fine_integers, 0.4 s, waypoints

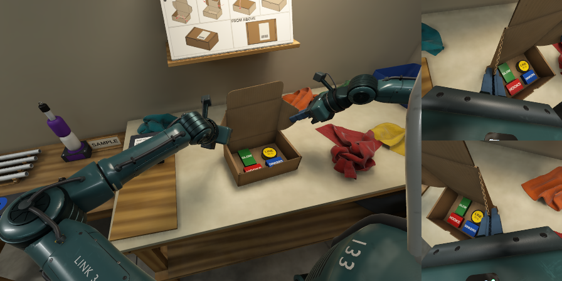R 566 -153 153, 51 46 -73, 66 -76 -3, 2. L 546 116 156, 56 -40 -72, -56 -83 3, 2. Base. Camera 83 212 600, 71 -9 -70, -20 -98 -7
56567,-15330,15315,-25213,-9270,-9852,204,54587,11623,15559,25948,-7834,10293,206,0,0,0

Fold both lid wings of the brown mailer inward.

55396,-12996,15292,-28267,-3457,-10810,18,53633,9156,15337,28696,-1732,11078,0,25,-54,-3
